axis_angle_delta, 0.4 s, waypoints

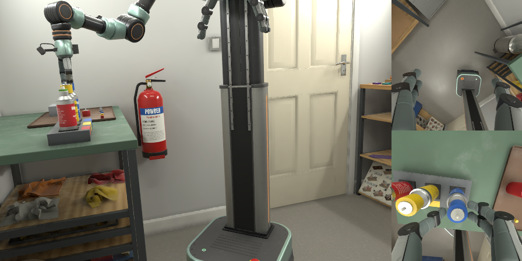R 513 -409 1025, 0 0 -100, -57 -82 1, 39, tips 0 -28 145, 12 27 146, -12 28 147. L 596 233 1135, 0 0 -100, 0 -100 0, 126, tips 0 75 145, 12 -74 147, -12 -74 147. Base. Camera 1282 506 1058, -86 -48 -20, -47 88 -6

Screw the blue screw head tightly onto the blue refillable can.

right position: -0.2 -0.2 0.0; rotation: 0.00 0.00 1.00 50.7; gripper: 3.9; thumb: 0.0 -0.1 0.0; index: 0.0 -0.1 0.0; middle: 0.0 0.0 0.0
left position: 0.0 0.0 0.0
base: 0.0 0.0 0.0
